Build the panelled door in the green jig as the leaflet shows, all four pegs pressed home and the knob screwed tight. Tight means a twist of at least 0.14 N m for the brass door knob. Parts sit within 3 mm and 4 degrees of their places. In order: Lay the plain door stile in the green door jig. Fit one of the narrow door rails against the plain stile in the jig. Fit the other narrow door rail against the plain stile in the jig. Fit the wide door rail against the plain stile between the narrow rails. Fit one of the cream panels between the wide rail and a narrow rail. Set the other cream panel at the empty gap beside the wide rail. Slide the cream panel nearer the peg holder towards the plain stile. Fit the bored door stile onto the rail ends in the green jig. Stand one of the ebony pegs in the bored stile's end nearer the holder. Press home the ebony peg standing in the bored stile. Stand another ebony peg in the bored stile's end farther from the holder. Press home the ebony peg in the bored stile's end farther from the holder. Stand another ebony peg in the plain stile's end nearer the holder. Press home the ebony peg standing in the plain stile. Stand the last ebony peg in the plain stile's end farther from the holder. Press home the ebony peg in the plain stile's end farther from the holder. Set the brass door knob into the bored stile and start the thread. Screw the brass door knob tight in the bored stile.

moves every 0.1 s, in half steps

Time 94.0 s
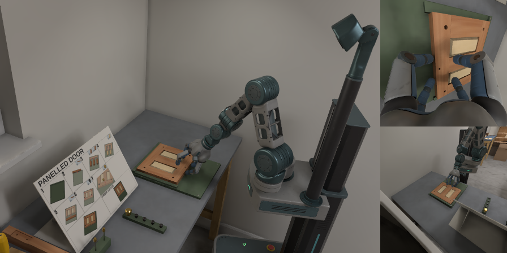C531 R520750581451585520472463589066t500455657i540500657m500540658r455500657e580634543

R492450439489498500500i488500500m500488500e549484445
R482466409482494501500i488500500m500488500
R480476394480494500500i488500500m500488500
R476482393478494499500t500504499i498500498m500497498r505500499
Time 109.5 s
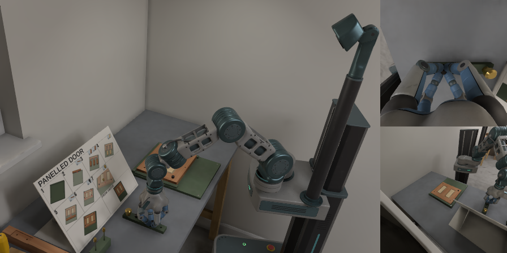C531 R489758495500600500463500593009t500487657i513500657m500515657r485500657e547654510

hold
Rt500511494m500483490
hold
hold
R500486500
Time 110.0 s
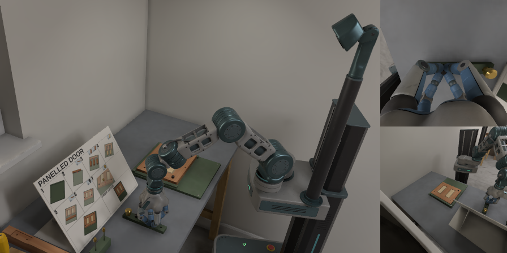C531 R489758495500600500463500593008t500487657i513500657m500515657r486500657e547654510

R502472505499500502500
R509456528497500512500
R519448555495500522500
R532454585492500536500
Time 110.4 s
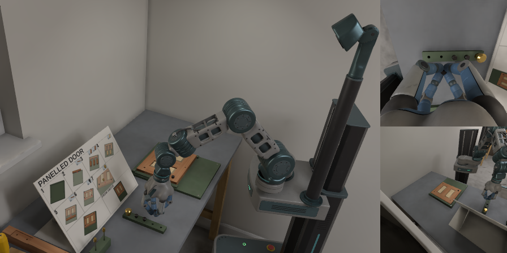C531 R491748503488599497463498593008t500487657i513500657m500515657r486500657e556646513

R540466606491500544500
R542474616491500544500
R541478617493500539500
R541480617499500532500e564480542
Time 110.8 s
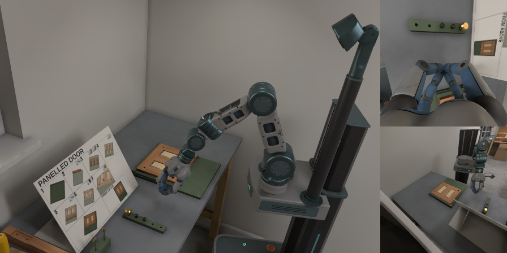C531 R499743527458590492464492593008t500487657i513500657m500515657r486500657e576634525

R541482617503502523500
R541486617507504514500
R538490620510504507500
R536492619513504499500
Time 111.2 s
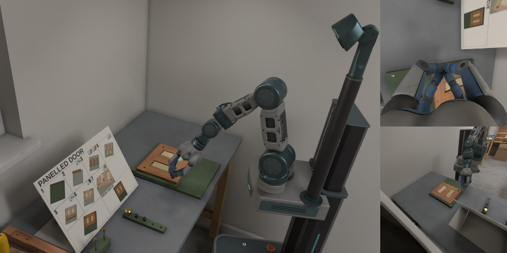C531 R507739553449586497467483593008t500487657i513500657m500515657r486500657e584631532

R538494616513504491500
R534498614510502483500
R532500613506502476500
R532502609502502470500
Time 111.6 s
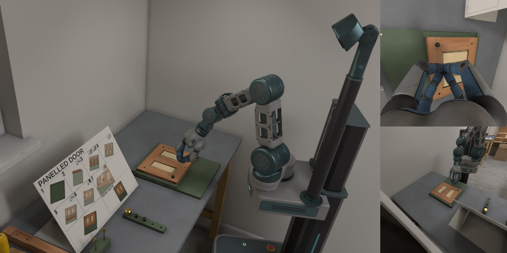C531 R515739577461592504466482592008t500487657i513500657m500515657r486500657e582631539

R531504606500502465500
R529508605498500460500e448522562
R527510605495500458500e442530570
R525514590495500463500
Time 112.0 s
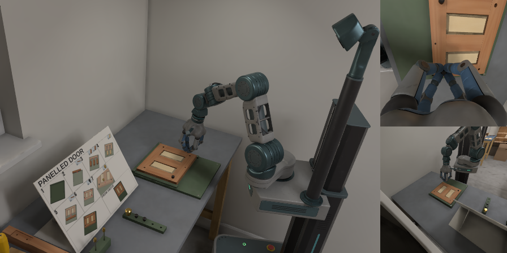C531 R523741600488599501463495593008t500487657i513500657m500515657r486500657e571635552

R517522574499502469500
R510526542500500480500
R505526518500500491500
R502518505
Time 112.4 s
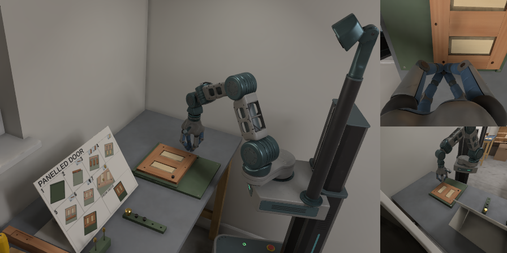C531 R525746608501600500463501593008t500487657i513500657m500515657r486500657e562640562

hold
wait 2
Rt500510495i483501490m500482490r518501490
hold
hold
